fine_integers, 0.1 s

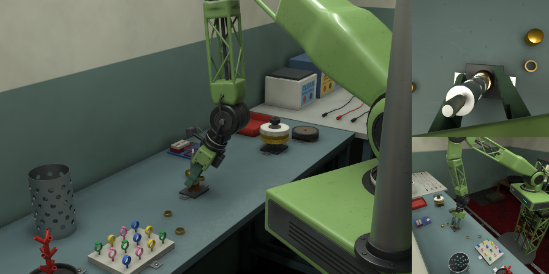R 751 78 833, 38 33 -86, 66 -75 0, 43. Camera -451 685 1483, 82 -45 -35, -49 -87 -2
75084,7758,83331,-26841,-10102,-7222,4266

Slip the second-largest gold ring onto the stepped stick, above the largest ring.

74629,7383,83329,-26845,-10107,-7236,4266
